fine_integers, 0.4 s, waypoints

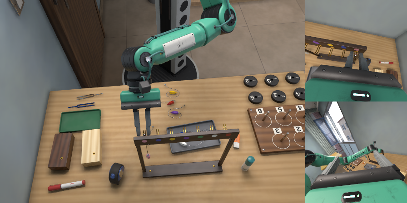R 489 131 1429, -15 99 -7, 97 13 -22, 110. L 632 613 1092, 46 54 -70, 77 -64 1, 18. Camera 818 902 1770, -34 -43 -84, -73 68 -5
48890,13088,142906,-12573,-11786,-9049,11000,63177,61294,109173,-23871,-11288,-10037,1771

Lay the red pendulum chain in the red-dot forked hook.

48900,13103,142904,-12556,-11790,-9061,11000,60921,58744,110027,-23949,-11201,-10053,1771
